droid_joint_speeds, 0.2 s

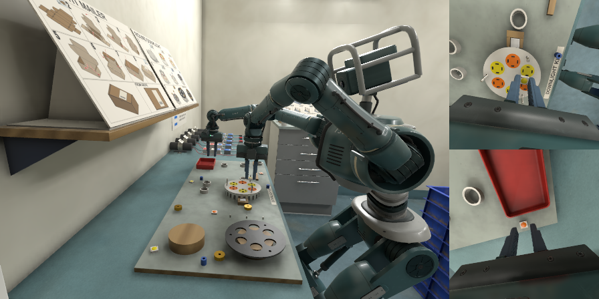R joints 108 40 -122 54 -67 82 -78, 589 -386 51, 0 0 -100, 100 -6 0, 26. L joints 130 6 -123 99 -50 62 -26, 398 -8 79, 0 0 -100, -99 12 0, 17. Torso joints 252. Base. Camera 455 828 392, 5 -97 -25, -100 -6 3

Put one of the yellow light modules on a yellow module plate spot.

[0.00, 0.00, 0.00, 0.00, 0.00, 0.00, 0.00, 0.76, 0.03, -0.15, -0.05, 0.02, 0.05, -0.13, 0.50, 0.92, 0.000, 0.000, 0.000, 0.00]
